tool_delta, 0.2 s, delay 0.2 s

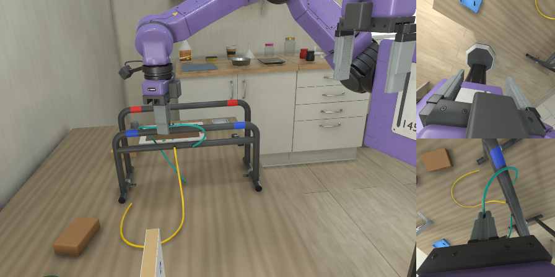R -117 263 708, 0 100 1, 20 0 98, 4. L 251 117 510, 0 100 0, -39 0 92, 94. Base. Camera 487, -2 38 92, 100 4 0

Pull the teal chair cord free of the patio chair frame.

R474478501500500480496 L500500500 B500500500
